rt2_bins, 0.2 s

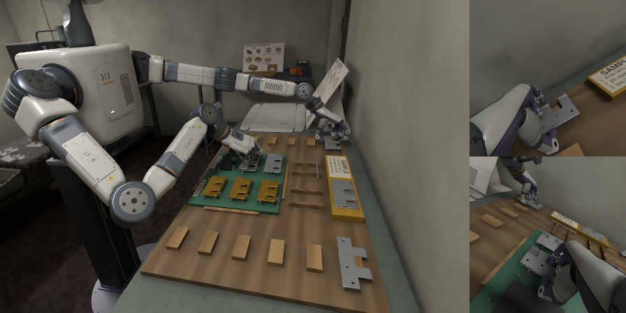R 507 71 880, 3 27 -96, 100 5 5, 13, tips 17 28 106, 17 67 108, 6 45 63, -10 42 56, -22 42 51. L 803 274 871, 5 -24 -97, -100 7 -7, 37, tips 15 -11 113, 15 -83 114, 7 -43 74, -10 -40 66, -21 -39 60. Base. Camera 669 -704 1296, -23 86 -45, 97 22 -6

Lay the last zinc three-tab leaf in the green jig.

0 129 128 126 128 128 128 255 128 128 128 128 128 128 128 128 128 128 128 128 128 128 128 128 127 126 128 128 128 157 128 128 128 128 128 128 128 128 128 128 128 128 128 128 128 128 128 128
